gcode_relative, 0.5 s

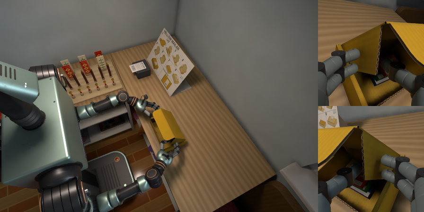R 520 -111 127, 74 59 -31, 53 -80 -27, 27, tips 0 -22 146, 12 22 146, -12 22 147. L 521 99 128, 71 -59 -38, -51 -80 31, 30, tips 0 22 145, 12 -24 147, -12 -26 146. Base. Camera 290 -351 1082, 23 45 -86, 91 -40 4

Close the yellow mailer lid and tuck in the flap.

T1 G91 G1 X-31.5 Y-2.0 Z14.3 A0.0 B0.0 C0.0 S26.6
T1 M100 (index) 0.0 -1.2 0.3
T1 M100 (middle) 0.0 -1.2 0.3
T2 G91 G1 X-31.3 Y1.9 Z17.5 A0.0 B0.0 C0.0 S26.0
T2 M100 (index) 0.0 0.6 -1.0
T2 M100 (middle) 0.0 2.3 -0.6
